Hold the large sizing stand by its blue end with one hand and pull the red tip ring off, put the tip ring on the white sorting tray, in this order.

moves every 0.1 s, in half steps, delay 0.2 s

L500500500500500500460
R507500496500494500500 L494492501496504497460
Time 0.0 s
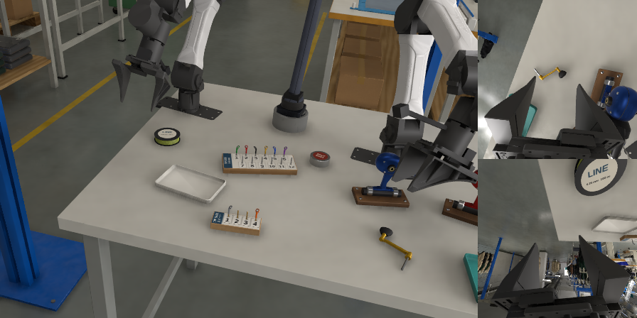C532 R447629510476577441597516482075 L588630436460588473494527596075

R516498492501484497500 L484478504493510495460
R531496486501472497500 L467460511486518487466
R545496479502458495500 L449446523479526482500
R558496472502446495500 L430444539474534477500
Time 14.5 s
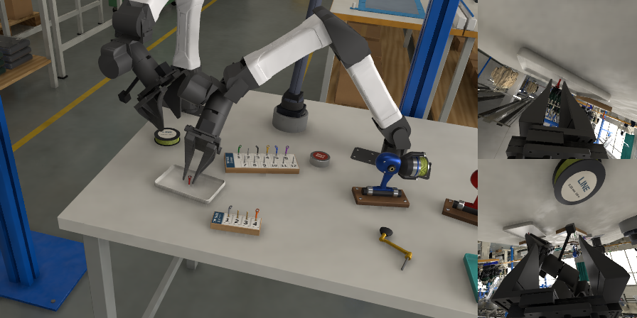C532 R469636503565569468543501590075 L484655463472568432596522482020

L514500506
L517486511
L518466518
L515444528
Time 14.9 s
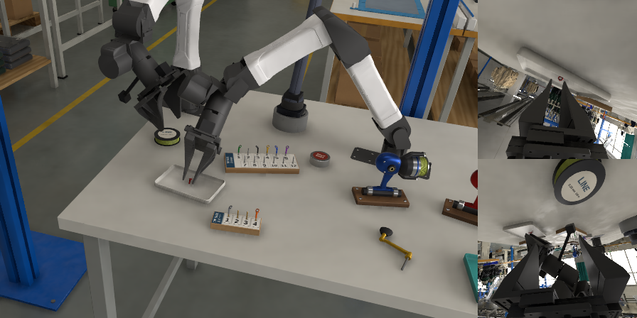C532 R469636503565569468543501590075 L485655464472568432596521482020

L510424540501500502500
L507420544
L511426542
L511442535
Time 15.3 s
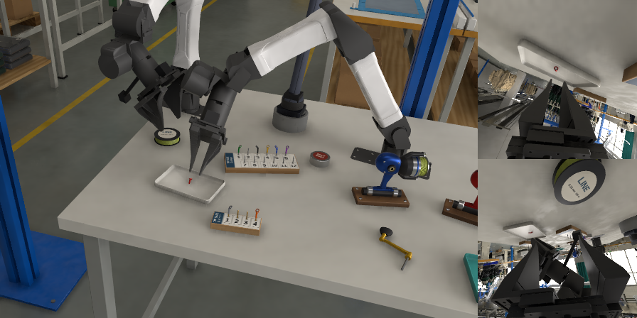C532 R469636503565569468543501590075 L488647468474570433597519483020

L512458527
L508472519
hold
hold
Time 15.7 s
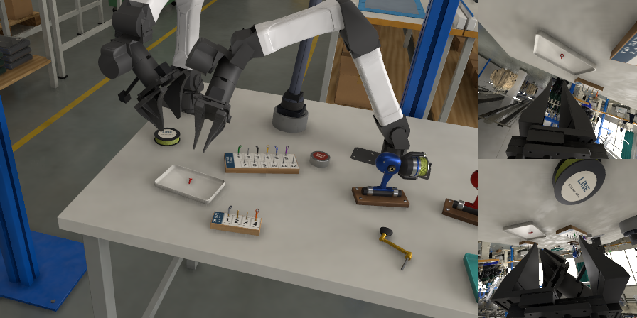C532 R469636503565569468543501590075 L490638474474570433597519483020

hold
hold
hold
hold
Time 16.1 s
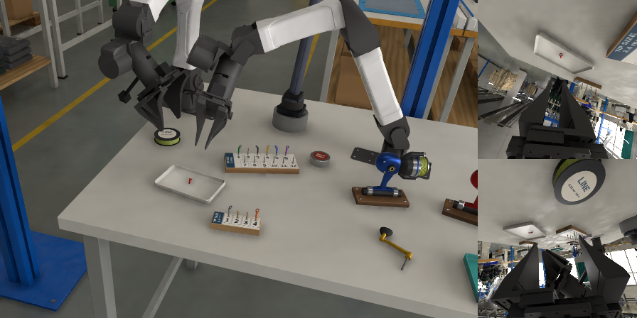C532 R469636503565569468543501590075 L490638475474570433597519483020

hold
hold
hold
hold
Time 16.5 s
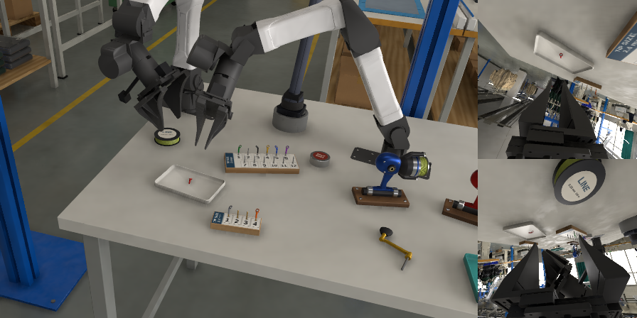C532 R469636503565569468543501590075 L490638475474570433597519483020

hold
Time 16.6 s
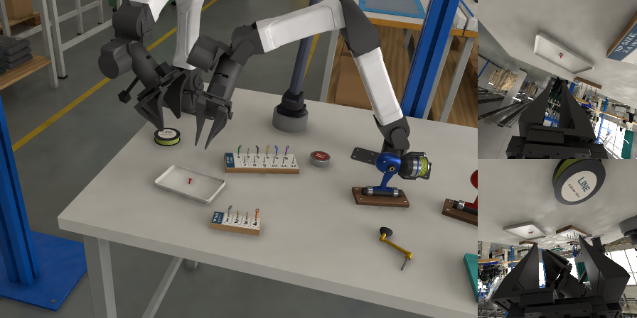C532 R469636503565569468543501590075 L490638475474570433597519483020

hold
hold
hold
hold
hold
hold
hold
hold
hold
hold
hold
hold
hold
hold
hold
hold
hold
hold
hold
hold
hold
hold
hold
hold
hold
hold
hold
hold
hold
hold
hold
hold
hold
hold
hold
hold
hold
hold
hold
hold
hold
hold
hold
hold
hold
hold
hold
hold
hold
hold
L498488501
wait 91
done
